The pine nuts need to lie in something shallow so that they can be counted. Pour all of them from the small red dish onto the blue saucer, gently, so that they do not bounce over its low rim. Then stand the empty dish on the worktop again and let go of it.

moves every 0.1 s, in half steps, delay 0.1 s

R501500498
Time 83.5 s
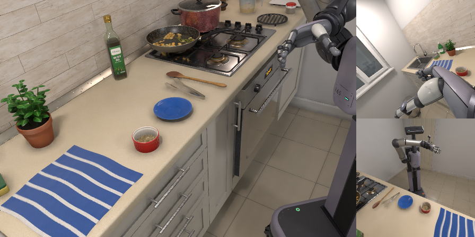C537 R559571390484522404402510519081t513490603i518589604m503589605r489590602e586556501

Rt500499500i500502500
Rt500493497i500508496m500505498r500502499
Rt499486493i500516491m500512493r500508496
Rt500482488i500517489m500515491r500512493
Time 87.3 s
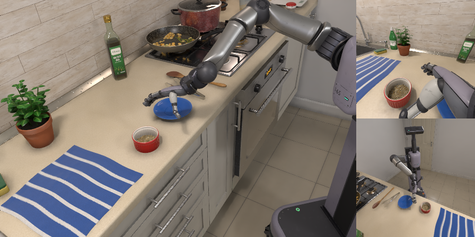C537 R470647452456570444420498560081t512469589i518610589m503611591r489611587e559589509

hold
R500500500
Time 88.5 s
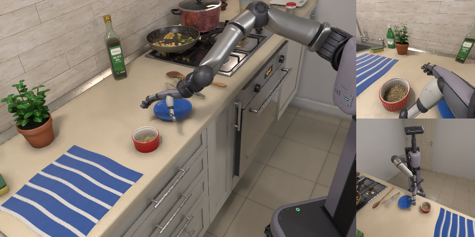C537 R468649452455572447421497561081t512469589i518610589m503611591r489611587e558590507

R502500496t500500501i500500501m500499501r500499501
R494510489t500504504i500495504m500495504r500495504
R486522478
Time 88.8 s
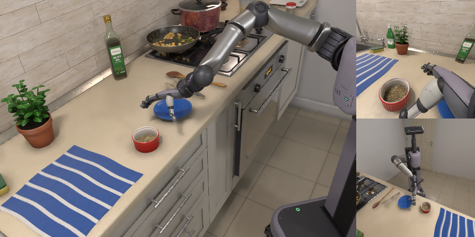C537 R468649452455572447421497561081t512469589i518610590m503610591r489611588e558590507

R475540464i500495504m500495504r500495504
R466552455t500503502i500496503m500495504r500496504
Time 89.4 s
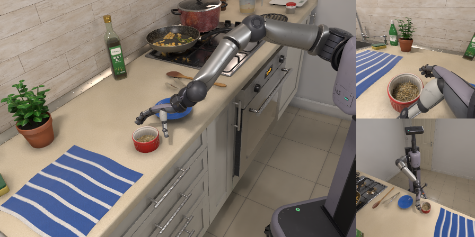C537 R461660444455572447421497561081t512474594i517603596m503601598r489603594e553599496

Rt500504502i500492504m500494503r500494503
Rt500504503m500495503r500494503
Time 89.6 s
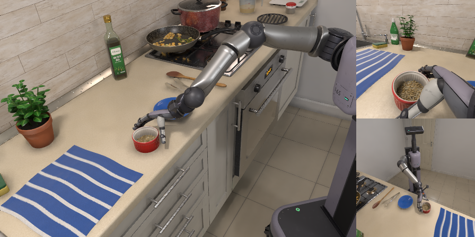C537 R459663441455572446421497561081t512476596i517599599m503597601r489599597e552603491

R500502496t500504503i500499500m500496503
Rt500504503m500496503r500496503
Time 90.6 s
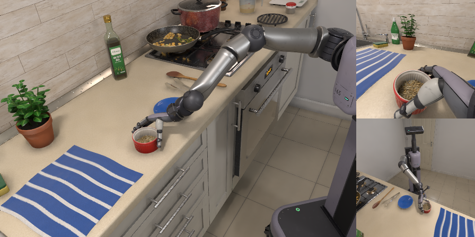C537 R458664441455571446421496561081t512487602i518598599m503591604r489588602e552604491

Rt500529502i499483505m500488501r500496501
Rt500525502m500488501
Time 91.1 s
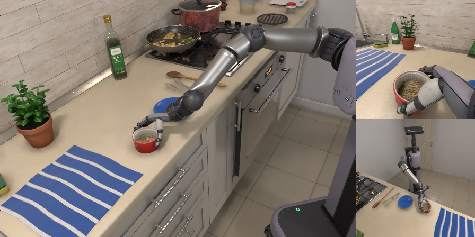C537 R458664441455571447421496562081t512495604i518593601m503589605r489587603e552604491

Ri499485504
R503494499
R504482502
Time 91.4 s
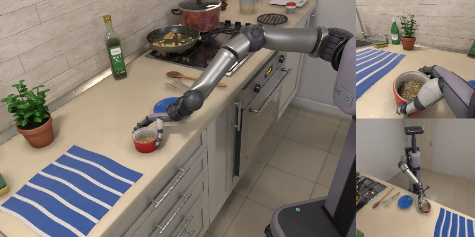C537 R458664441455571447421496562081t512495604i518593601m503589606r489587603e552604491

R505466509
R509448522500500500500
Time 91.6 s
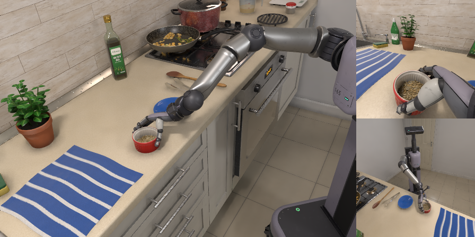C537 R458663441455572447421496561081t512496604i519593601m502589606r489587603e552602492

R516436541506498501500
R524430567515492501500i498485504m502485500r502496501
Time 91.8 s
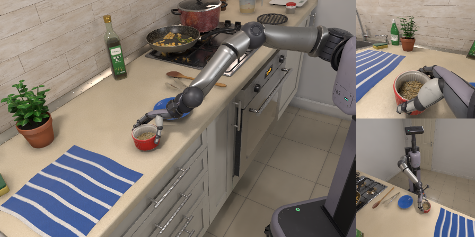C537 R459660442455572447421496561081t513496604i519593601m502590606r489587603e553601493

R528436582525488498500e528442573
R530446591532484497500
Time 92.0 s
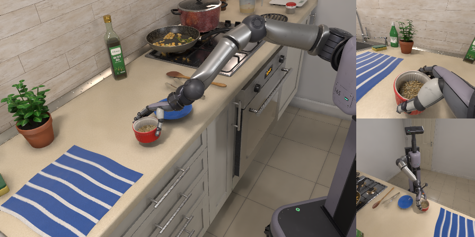C537 R460655447455573448420494560081t513496604i519594601m502590606r489588603e554596497

R532458592537480497500
R531468590539478496500t498520501m502484501
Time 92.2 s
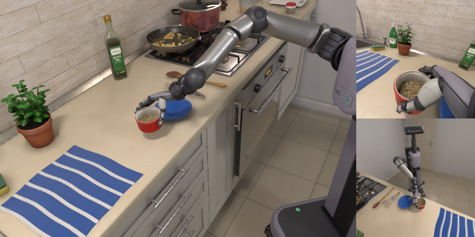C537 R463650456459579454417489555081t513496604i519594601m502590606r489588603e558589506

R532476588541478497500
R530480587541480497500
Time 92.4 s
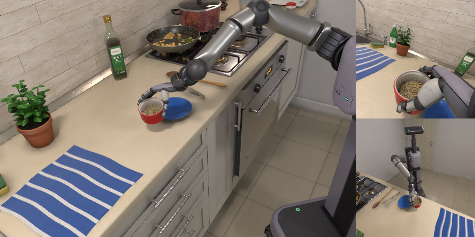C537 R465648462461582459415485550081t513496604i519594601m502590606r489588603e559588509

R530484587541480497500
R530488587541480497500
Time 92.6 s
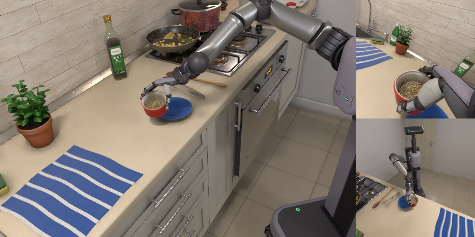C537 R468646472465588468411479541081t513496604i519594601m503590606r489588603e564583514

R529494584541478497500
R528498582541478497500
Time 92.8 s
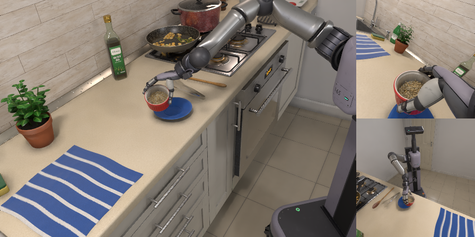C537 R469646477466591475409476535081t513496604i519594601m503590606r489588603e565582516

R527502574541478497500
R525506569540480499500
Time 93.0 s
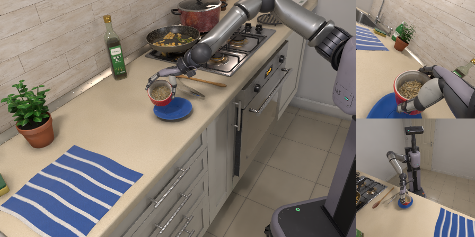C537 R472646486469594485407473524081t513496604i519594601m503590606r489588603e569579520

R522508561540480499500
R520512551541480497500
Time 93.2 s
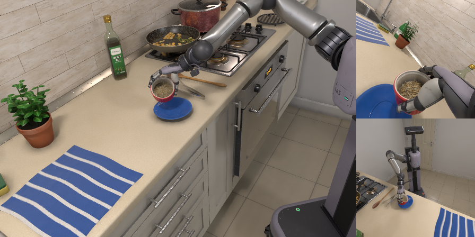C537 R473647491470595492406471517081t513496604i519594601m503590606r489588603e570579521

R516514541539480496500t497520501i497485504m502484501r502495501
R513518528538480498500
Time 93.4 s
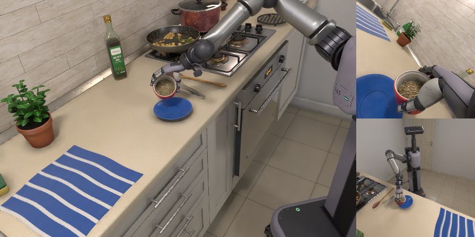C537 R475648496470595501405470509081t513496604i519594601m503590606r489588603e571578521

R509516518534484498500
R507514508527488499500e496504498
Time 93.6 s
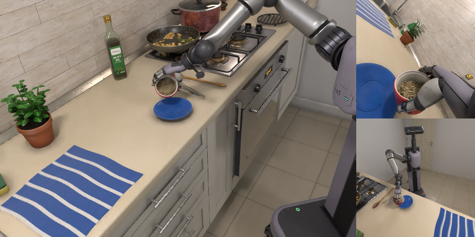C537 R476650499471595512404471498081t513496604i518594601m503590606r489588603e571577521

R505508503518492500500e496504498
hold
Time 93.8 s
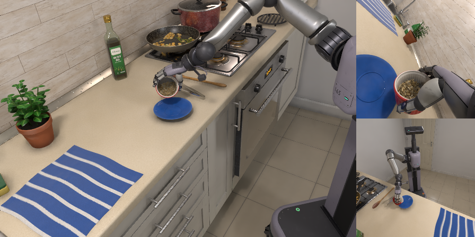C537 R476651500471594517404471494081t513496604i518594601m503590606r489588603e571577520

R503500499
Rt496519501m503483501
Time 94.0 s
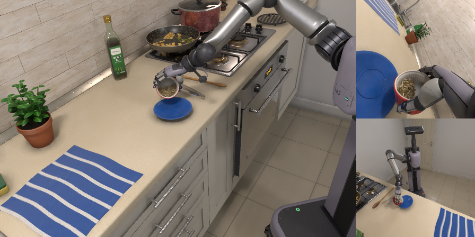C537 R477652501470593519405472491081t513496604i518594601m503590606r489588603e571578521

hold
hold
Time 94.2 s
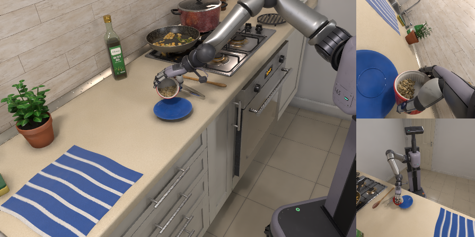C537 R477652501470593520405472491081t513496604i518594601m503590606r490588603e571578520

hold
hold
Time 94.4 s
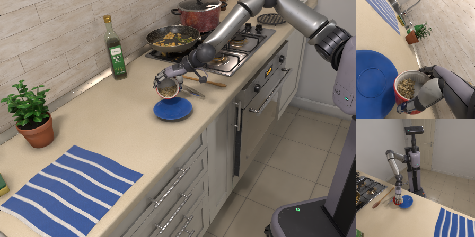C537 R476652501470593520405472491081t512496604i518594601m504590606r490587603e570578520

hold
hold
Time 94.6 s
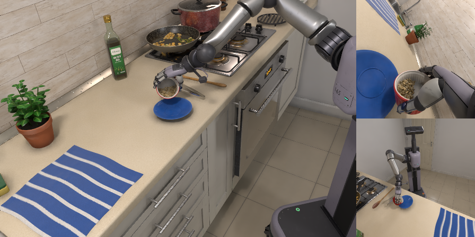C537 R476652501470593520405472491081t512496604i518594601m504590606r490587603e570578520

R504496495507498499500
R505496494514496498500
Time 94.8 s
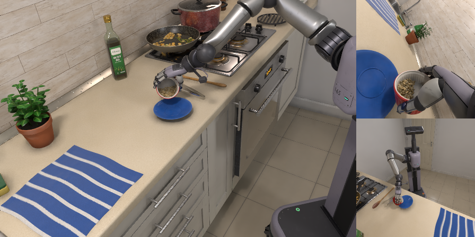C537 R476652501470593520405472491081t512496604i518594601m504590606r490587603e570578520

R505498489524492496500
R506500487530488497500
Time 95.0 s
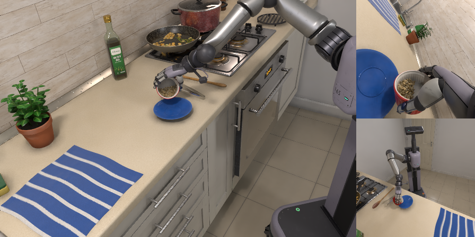C537 R477652501471593522404473489081t512496604i518594601m504590606r490587603e570577519

R507504486536486495500r501494501
R509506485538488494500
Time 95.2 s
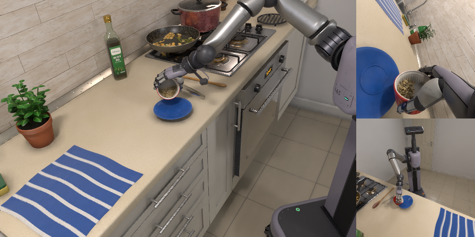C537 R477652500471591528405475484081t512496604i518594601m504590606r490587603e570576516

R509506485540490495500
R510506483540492495500
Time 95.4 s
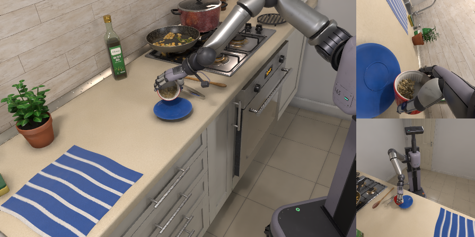C537 R477653499471588537405478478081t512496604i518594601m504590606r490587603e569575512

R508504484538492494500
R506502483535494492500
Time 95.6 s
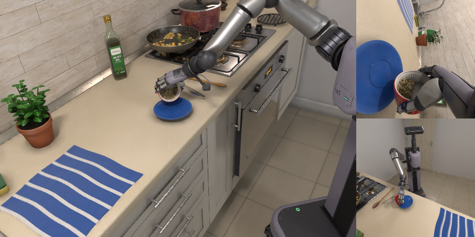C537 R478654498472583548405484472081t512496604i518594601m504590606r490587603e567573505

R505500485533498491500
R505500485530498492500
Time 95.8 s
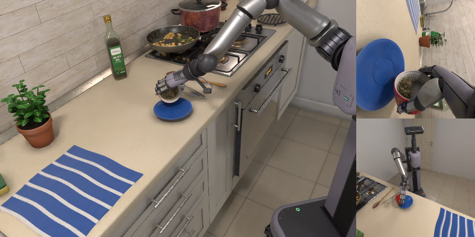C537 R478654497473579555405489469081t512496604i518594601m504590606r490587603e566573500

R505498485528500493500
R504496486527500495500t498518501i496486504r501494501e493506463
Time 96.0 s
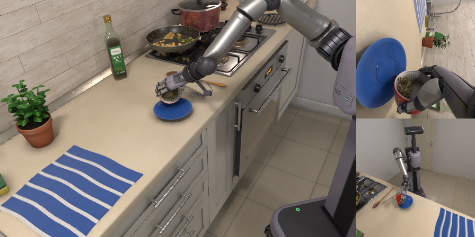C537 R479654496475574562405494468081t512496604i518594601m504590606r490587603e565573496

R504496486525500494500e493506468
R504496486522500495500e493506468
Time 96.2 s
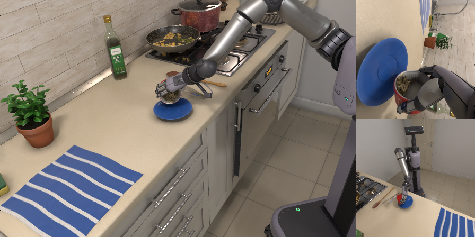C537 R479654496475571566405497468081t512496604i518594601m504590606r490587603e565573494

R504496486522500495500
R506496487522500495500
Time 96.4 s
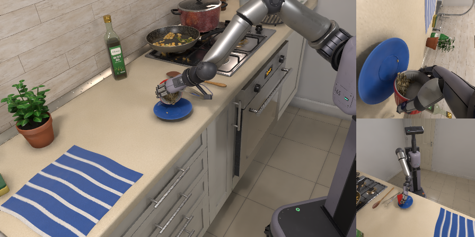C537 R479654495477567570405501468081t513496604i518594601m504590606r490587603e564574492

R505496489522500495500
R505496489520502494500
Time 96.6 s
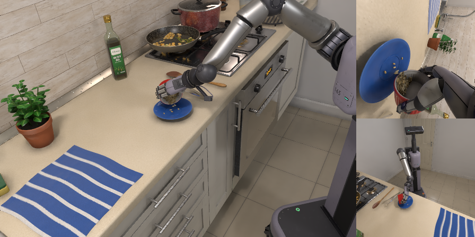C537 R479654494478563574405504468081t513496604i518594601m504590606r490587603e564574489

R503496488520502496500
R503496488520502496500
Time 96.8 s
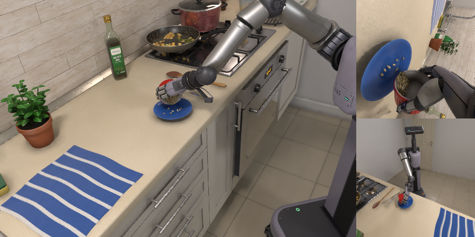C537 R479653494479559578405507469081t513496604i518594601m504590606r490587603e564575487

R503494488521502497500
R505496489522502495500t496518501i498486504r501493501
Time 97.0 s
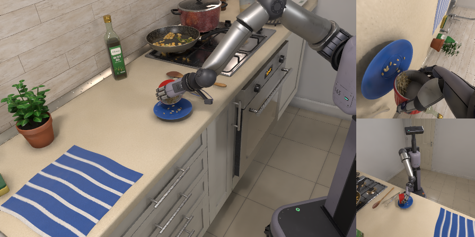C537 R479653493480554582405511470081t513496604i518594601m504590606r490587603e563576483

R505496489522502495500
R505496489520502494500
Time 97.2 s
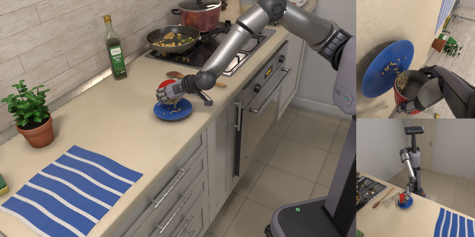C537 R480653492482549585405514472081t513496604i518594601m504590606r490587603e562577481

R503498488520504496500
R503498488520504496500
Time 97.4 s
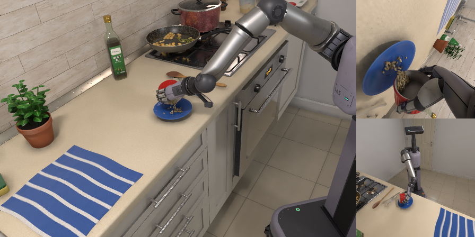C537 R480653492483544588405517473081t513496604i518594601m504590606r490587603e562579479

R503498488521504497500
R505498489521504497500
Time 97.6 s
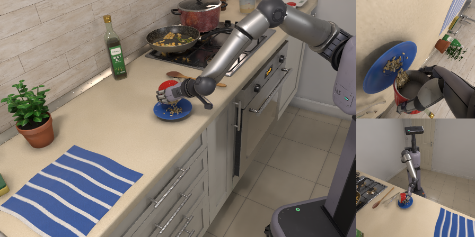C537 R480653491485539591405520475081t513496604i518594601m504590606r490587603e561580477

R505498489521504497500
R505498489522504495500
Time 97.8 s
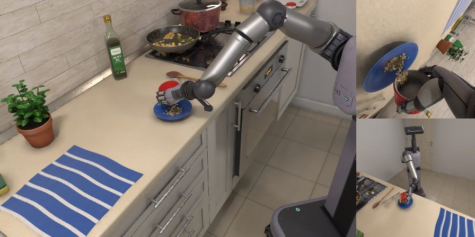C537 R480653490486534593405522478081t513496604i518594601m504590606r490587603e561582475

R503498488522504495500
R504498491520504496500
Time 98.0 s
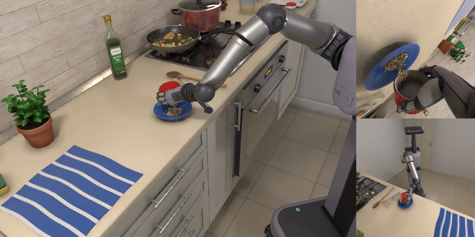C537 R480653489487528595405525480081t513496604i518594601m504590606r490587603e560584473

R503498493
hold
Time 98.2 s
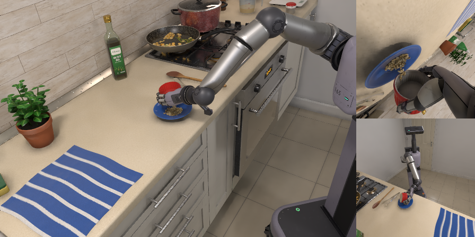C537 R480653489489523597405527483081t513496604i518594601m504590606r490587603e560586471

hold
hold
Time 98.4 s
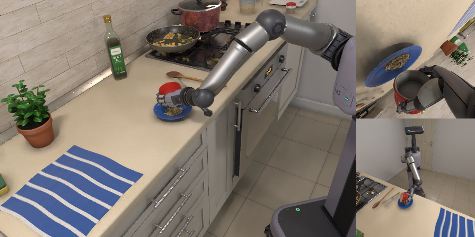C537 R480652488489522597405528483081t513496604i518594601m504590606r490587603e560586471

hold
hold
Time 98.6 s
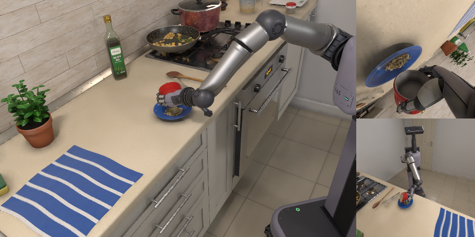C537 R480653488489522597405528483081t513496604i518594601m504590606r490587603e560586471

Rt495517501r501492502
hold
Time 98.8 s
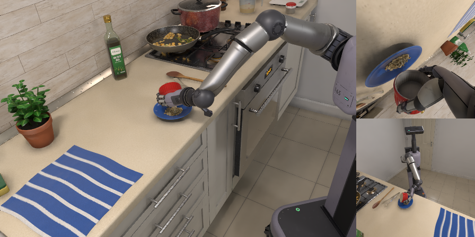C537 R480653488489522597405528483081t513496604i518594601m504590606r490587603e560586471

hold
R503492499495502502500
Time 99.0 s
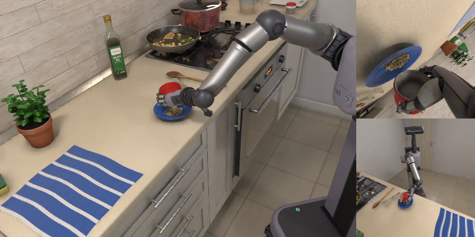C537 R480653488489522597405528483081t513496604i518594601m504590606r490586603e560586471

R503486499489506506500
R501480498476508509500
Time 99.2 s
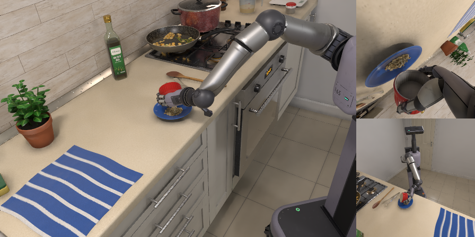C537 R480652488489522597405528483081t512496604i518594601m504590606r490586604e560586471

R500474496467512513500
R499472493460514514500
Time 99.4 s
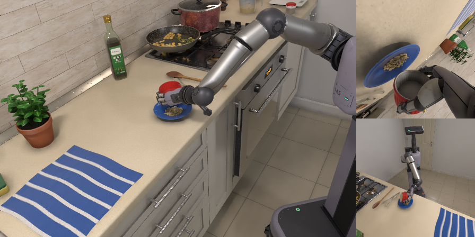C537 R480651488491527596404525484081t512496604i518594601m504590606r490586604e560585472

R498470490457514515500
R495472487457514517500
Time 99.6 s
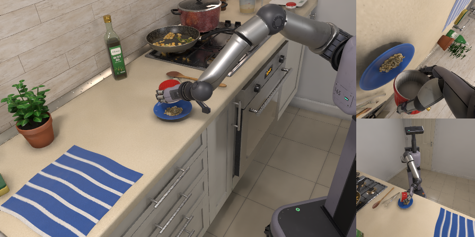C537 R480650488493537593403519485081t512496604i518594601m504590606r490586604e561582475

R494474484455514516500
R493476481455516516500
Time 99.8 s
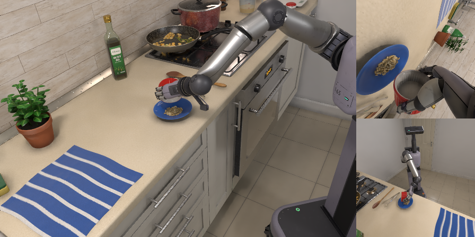C537 R480648487495551586401512488081t512496604i518594601m504590606r490586604e562579478

R491478481455516516500
R491480478457516517500
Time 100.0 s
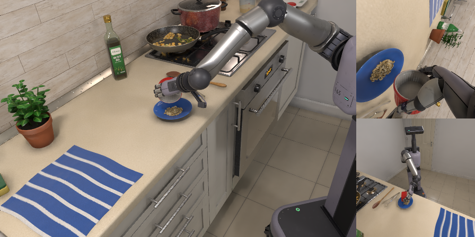C537 R479647485496559581401507490081t512496604i518594601m504590606r490586604e562578480

R490482475457514517500
R489484473457514517500
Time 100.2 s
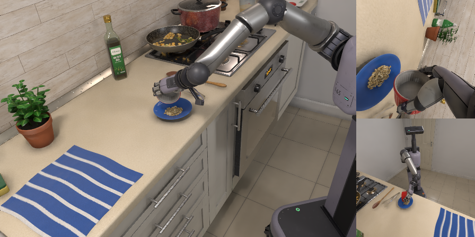C537 R478646484497568573400502494081t512496604i518594601m504590606r490586604e562577482

R489486471455514516500
R488488470455516516500
